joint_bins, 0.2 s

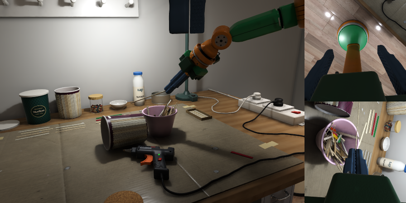R joints 38 97 -55 93 77 -29 -51, 430 -476 920, 70 -18 -69, 58 -43 70, 0. L joints 141 -7 -97 68 -39 97 -105, 273 -56 1101, 0 0 -100, 0 -100 0, 80. Torso joints 764. Camera 216 207 1089, 36 -89 -28, -93 -36 -3

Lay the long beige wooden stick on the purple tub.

132 105 134 94 190 121 69 0 128 128 128 128 128 128 128 255 128
